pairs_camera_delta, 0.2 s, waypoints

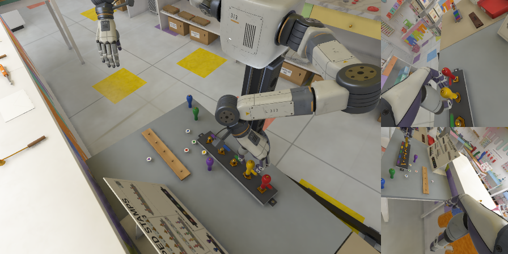R -300 -295 943, 5 63 77, 7 77 -64, 96, tips 15 -12 123, 21 106 124, 4 106 125, -13 107 122, -28 104 102. L 200 124 760, 5 64 77, -86 -36 35, 33, tips 15 -23 124, 24 -71 125, 6 -71 125, -10 -40 66, -22 -39 60. Base. Camera 1638, -5 -63 -77

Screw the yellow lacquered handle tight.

R: position x=+0 y=+0 z=-1 ring ring_x=+0 ring_y=+0 ring_z=+0 | L: position x=+0 y=+0 z=+0 rotation rx=+0.3 ry=+0.2 rz=+0.0 grip=-2 thumb thumb_x=+0 thumb_y=-3 thumb_z=+0 index index_x=+0 index_y=+2 index_z=+0 middle middle_x=+0 middle_y=+3 middle_z=+0 ring ring_x=+0 ring_y=+0 ring_z=+0 little little_x=+0 little_y=+0 little_z=+0 | base forward=+0 left=+0 turn_left=+0.0
